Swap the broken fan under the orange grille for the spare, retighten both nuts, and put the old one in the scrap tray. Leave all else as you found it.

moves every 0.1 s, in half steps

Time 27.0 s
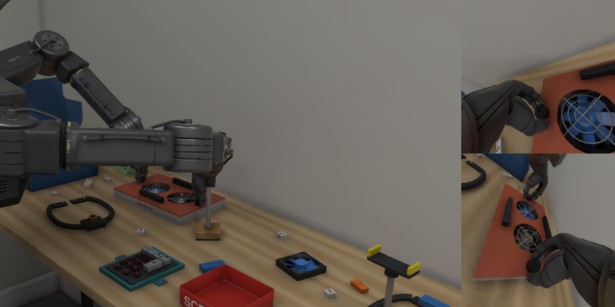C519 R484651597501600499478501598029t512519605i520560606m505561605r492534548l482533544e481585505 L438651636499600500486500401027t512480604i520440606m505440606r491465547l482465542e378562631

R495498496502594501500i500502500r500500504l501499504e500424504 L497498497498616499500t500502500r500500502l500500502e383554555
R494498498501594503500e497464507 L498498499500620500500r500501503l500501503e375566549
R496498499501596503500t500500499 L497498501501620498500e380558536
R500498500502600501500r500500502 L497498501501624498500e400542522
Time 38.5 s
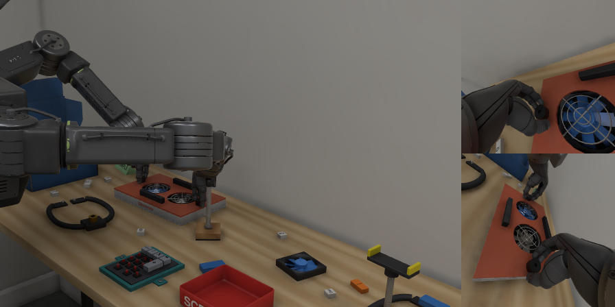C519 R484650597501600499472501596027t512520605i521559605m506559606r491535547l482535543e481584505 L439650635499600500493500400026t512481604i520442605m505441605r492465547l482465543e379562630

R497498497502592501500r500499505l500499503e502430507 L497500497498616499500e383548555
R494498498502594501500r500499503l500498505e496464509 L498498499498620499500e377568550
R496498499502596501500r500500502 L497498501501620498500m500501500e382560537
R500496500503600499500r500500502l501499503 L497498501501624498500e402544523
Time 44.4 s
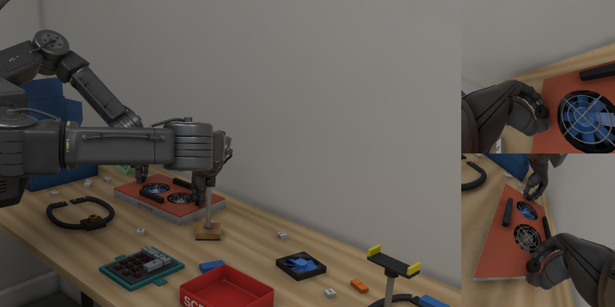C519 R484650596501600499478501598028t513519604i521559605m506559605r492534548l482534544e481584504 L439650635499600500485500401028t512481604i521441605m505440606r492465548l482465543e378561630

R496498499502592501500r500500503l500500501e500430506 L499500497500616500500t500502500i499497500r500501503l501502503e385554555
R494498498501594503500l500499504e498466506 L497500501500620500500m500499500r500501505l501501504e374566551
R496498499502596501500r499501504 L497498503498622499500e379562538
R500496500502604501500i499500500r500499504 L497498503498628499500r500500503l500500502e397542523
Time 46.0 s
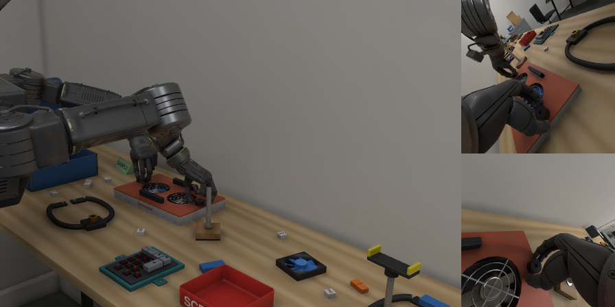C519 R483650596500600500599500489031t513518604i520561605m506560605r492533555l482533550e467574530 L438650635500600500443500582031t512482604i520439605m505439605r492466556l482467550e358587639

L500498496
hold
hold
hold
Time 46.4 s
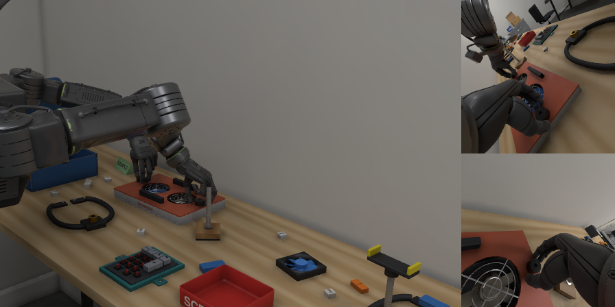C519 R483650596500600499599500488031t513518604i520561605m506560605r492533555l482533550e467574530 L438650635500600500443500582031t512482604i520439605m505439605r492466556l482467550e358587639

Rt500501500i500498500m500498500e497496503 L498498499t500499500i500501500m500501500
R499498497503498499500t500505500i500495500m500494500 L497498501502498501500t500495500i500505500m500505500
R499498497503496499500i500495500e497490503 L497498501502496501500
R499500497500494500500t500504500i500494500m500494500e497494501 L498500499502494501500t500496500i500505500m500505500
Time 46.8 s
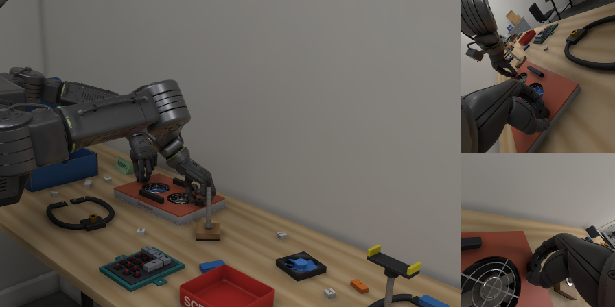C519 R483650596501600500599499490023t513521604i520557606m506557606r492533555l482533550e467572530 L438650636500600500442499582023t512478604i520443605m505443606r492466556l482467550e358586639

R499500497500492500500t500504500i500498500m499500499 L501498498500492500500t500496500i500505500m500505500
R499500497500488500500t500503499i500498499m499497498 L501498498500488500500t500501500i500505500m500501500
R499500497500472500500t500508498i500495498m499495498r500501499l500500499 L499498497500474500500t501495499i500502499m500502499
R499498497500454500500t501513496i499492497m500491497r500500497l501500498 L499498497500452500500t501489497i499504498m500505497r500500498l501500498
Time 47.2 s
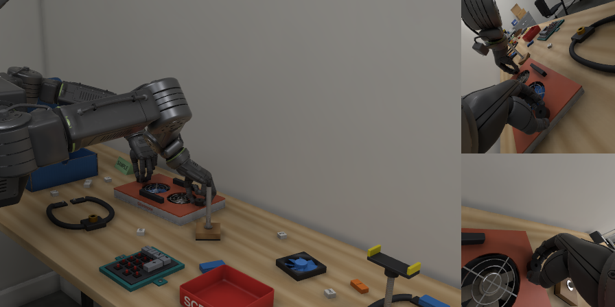C519 R483650596500600500600500500021t513523604i520556605m505556605r492534555l482533549e467571530 L438650636499600500434499575020t512478604i520445605m505444605r492466556l482467550e357586639

R499498497500428500500t501514496i499491498e536492449 L498500499502420501500t501488497m500505498
R500498496500410500500t500511497i499494498m500494498l501500498e547504430 L498498499502392501500t501490497r500500497
R500498496502406501500t500509498i499495499r500500498l500500498 L499498497503384499500t501489497i499507498m500506498l500500498e463444508
R500498496502410501500t500511497i499494498r500500498l500500498 L500498496499388497500t501488497i499508498m500507498r500500498e475456504
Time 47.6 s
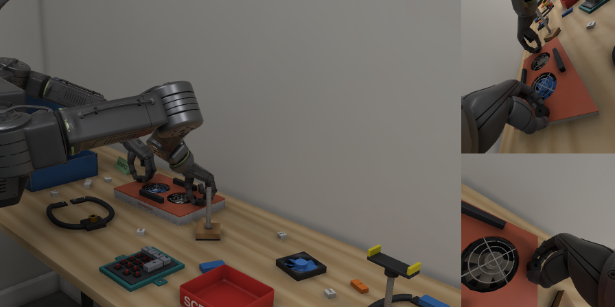C519 R483650596500600500588500548020t514523604i520555605m505555605r492533552l483533547e474571520 L438650636498600501403497525019t513476604i521444605m505445605r492466553l482467547e348581641

R499498497500414500500t500513497i499493499m500493498r500500498l500500498e522496463 L500498494499394497500t501487497i498509498r500500498l500500498e485490501
R499500497500408500500t500514496i499492498m500492498r500500498l500500498e525500452 L500498496499384497500t501486496m500508497r500500498l500500498
R499498497499400502500t499514496r500500498 L499498497501372498500t503486496r500500498e513536499
R500498496501398503500r500500498l500501498e521512456 L500496500503370497500r500500498l500499498
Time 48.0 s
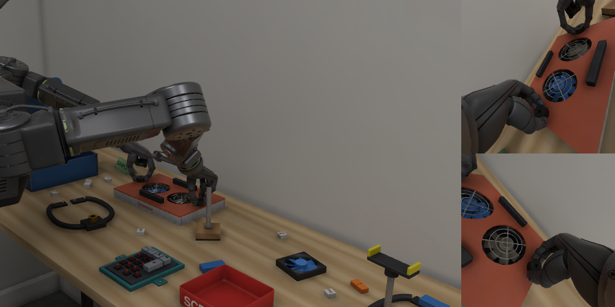C519 R483650596500600499549501587019t513523604i520555605m505555606r492533549l482533545e479569511 L438650635498600499409498459018t511476604i520445605m505444605r492466550l482467545e347580641

R500500496502404501500m500492497r500501498 L501498498503376497500
R501498498502408501500e514538473 L501498498503382497500r500499498e581510490
R501498498503412499500e514574475 L501498498503384499500e600486484
R501500498502410501500e508564478 L501500496502384501500e623440474
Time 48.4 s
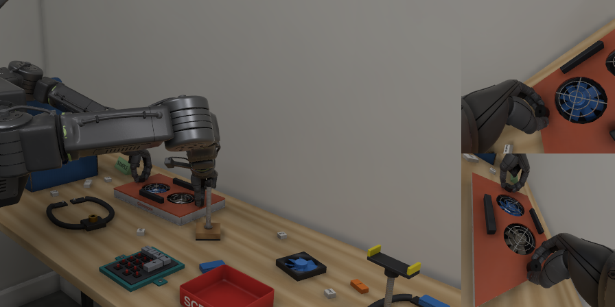C519 R483650596501600499504501600019t513523604i520554605m505555605r492534548l482534543e481574506 L438650635500600499449500414018t512476604i520445605m505445605r492466548l482466544e357583640

R501500498502402501500m500493497r499501499l500501499e497602501 L501500496501376503500e649398451
R501498498502400501500 L498498499501376503500r499499499l500499499e651388433
R499498497501426503500 L497496501503408503500e612422442
hold
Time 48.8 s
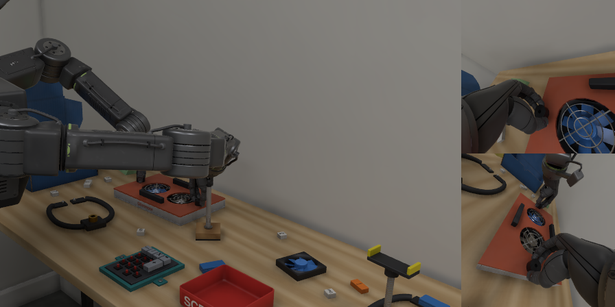C519 R483650596500600500450500587020t513523604i520554605m506555605r491535547l482535543e480588507 L439650635500600500517500401018t512476604i520445605m505445605r491465547l482465543e379567631

L497496501
Rt500512496i499494498m500494498r500501500
Rt499510498i499495499m500495499
Rt500507498i499497499m500497499 Lt502489497i499505498m500505498r500499500
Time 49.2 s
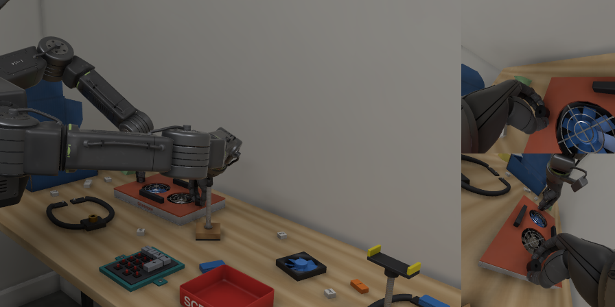C519 R483650596500600500448500585020t513523604i520555605m506555605r491536547l482535543e480589508 L438650636500600500520500402018t512476604i520445605m505445605r491465547l482465543e382566630

R501498498501502498500t500502500i500499500m500499500 L499498497500502500500t501497500i500501500m500501500r500499500e508496495
R501500498501504498500t500499500i500501500m500500499r500499500 L500498496500504500500t500501500i500499500m500499500r500501500e509490493
R501498498501506498500t500499500i500501500m500501500 L498498495500506500500t500501500i500498500m500498500r500501500e510484491
R501500498500512500500t500499500i500502500m500502500 L498498495500512500500t500502500i500498500m500498500e505484493
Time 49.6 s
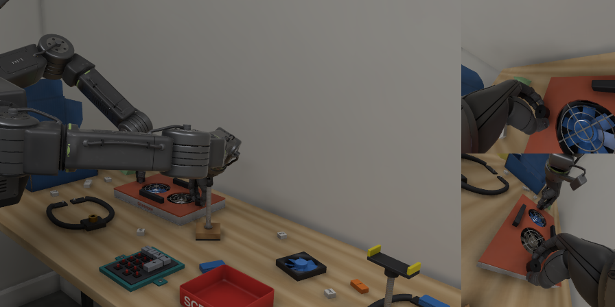C519 R483650596500600500449500586023t513521605i520556605m506556605r492535547l482535543e480589507 L438650635500600500518500402022t512478604i520443605m505443605r491465547l482465543e382564629

R501500498500532500500t500498500i500502500m500503500 L499498497500532500500t500502500i500498500m500498500
R499500497500554500500t500496500i500503500m500504500 L498498499500554500500t500503500i500497500m500497500
R496498499500576500500t500497500 L498498499500584500500t500503500e439504533
R496496499500588500500i500502500r500500501l500500501 L497498497500604500500e407528548
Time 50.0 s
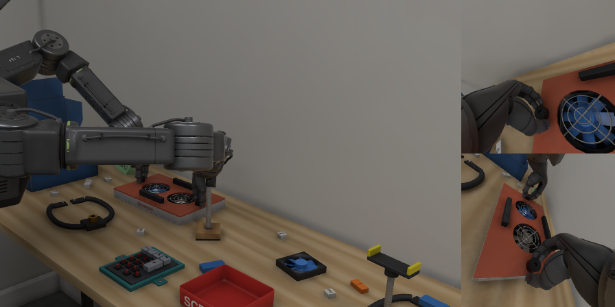C519 R484650596501600499474501596029t513518605i520559605m506560605r492535547l482535543e482584504 L439650635499600500491500400028t512481604i520440605m505440605r491465547l482465543e378561631

R494498498500592500500i500502500r500498502l500499503e498424512 L497500497498616499500r500500503l500501503e383552555
R494498498502592501500r500499505l500498505e496462511 L496500499498618499500r500501503e375564549
R496498499502596501500r500499503l500499503 L497498501501620498500l501502505e380560536
R500496500504602501500r500500503 L497498501501626498500r500500502e400542522
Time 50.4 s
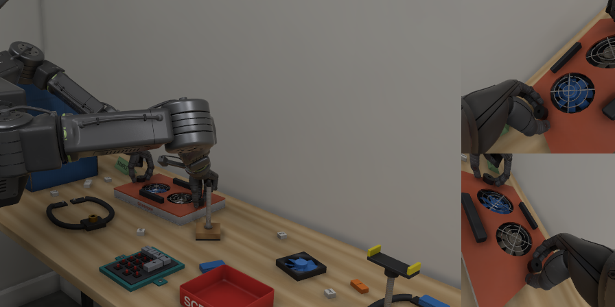C519 R483651596500600499534501594031t513517604i520561605m506561605r492533551l481533547e481575505 L438650635498600500424499435029t512482604i520440605m505440605r491466550l482466547e359570639

R502496501503602499500r500501503l501500501 L497498501501626498500r500500502l500500502e432520511
R500496500503592499500r500501503 L497498501499614497500t501500500l500500501
R500498500501580498500r500501503l500500501 L499498502499598497500r500500502l500500501e489490500
R498498499500572500500r500500502l500500501 L501496503499588497500e497512501
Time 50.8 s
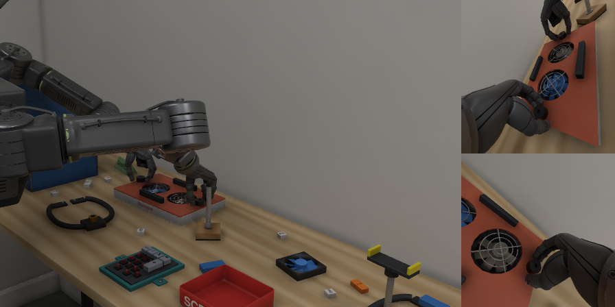C519 R483650596500600500577500564031t513517604i520561605m506561605r492534555l482533548e479577511 L438650635498600500400498495029t513482604i520440605m505440605r492466553l482467548e350571640

R499500497500574500500l500500501 L504496501499590497500r500500502l500500501e492560505
R499498497500578500500l500500501e473508556 L503496499499598497500r500500502
R499500497500586500500l500500501e461490571 L499496497499608497500e518580498
R499498497498596499500l500500501e444474588 L500496496499622497500l501500501
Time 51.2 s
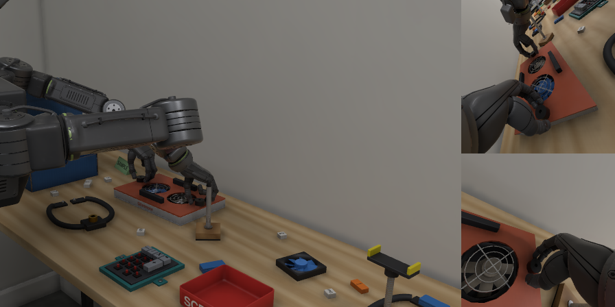C519 R483650596499600500597500523031t513517604i520561605m506561605r492534555l482533549e475578519 L438650636498600501413498550029t513482604i520440605m505440605r492466555l482467549e350581641

R499498497498592499500e438470586 L500498496497616497500r500500501
R498496499501562498500 L500496494497582497500
R501496498501530498500l501500501
hold
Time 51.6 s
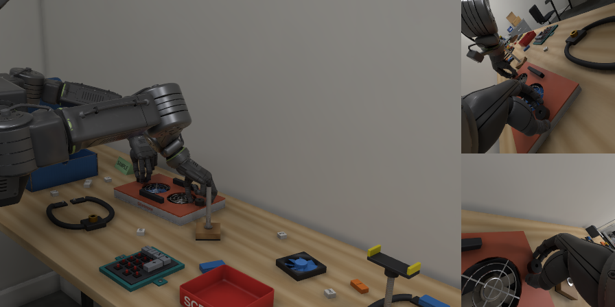C519 R483650597500600500599500489031t513517604i520561605m506561606r492534555l482533550e467574530 L438650636500600499443501582029t513482604i520440605m505440605r492466556l482467550e358587639

hold
hold
R499500497499498502500t500505500i500495500m499495500e496496505 L500500500502498501500t500496500i500505500m500505500
R499500497499496502500m499494500e497494503 L500500500502496501500t500495500
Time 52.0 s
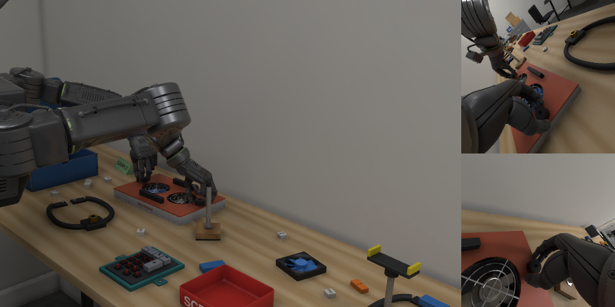C519 R483650596500600500599500488027t513519605i520558605m505558606r492534556l482533550e467574530 L438650636500600500444500583025t513480604i520442605m505442605r492466556l482467550e358587639

Rt500505500i500494500m500494500e497494503 L500500500502494501500t500495500i500505500m500505500
R498498495500494500500t499504500i500494500m500494500 L499498497t500495500i500505500m500505500
R498498495500492500500t499500500i500494500m500499500 L499498497500494500500t500499500i500501500m500501500
R499498497500488500500t500504499i499498499m500497498 L499498497500488500500t500494498i499503499m500503498r500500499l500500499
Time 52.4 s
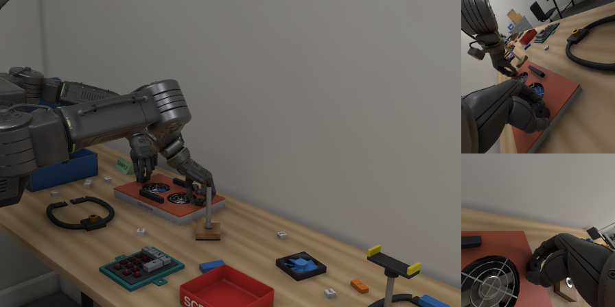C519 R483650596500600500600500492022t513521605i521555606m505556606r492534556l482533550e467572530 L438650636500600500441500581021t513478605i520445606m505444606r492466556l482467550e358586639

R499500497500472500500t500510497i499495498m500494497r500500498l500500498 L499498497500472500500t501487496i499506498m500506497r500500497l500500498
R497500497500454500500t501516495i498493497m500492496 L499498497500450500500t501484495i499508498m500508497
R497498497500428500500t500511497i499494498m500494498r500500497 L499498497502418501500l500500498
R499498497502410501500l500500498e547506432 L499498497502392501500t502485496i498508498m500508497r500500498l501500498e452458508
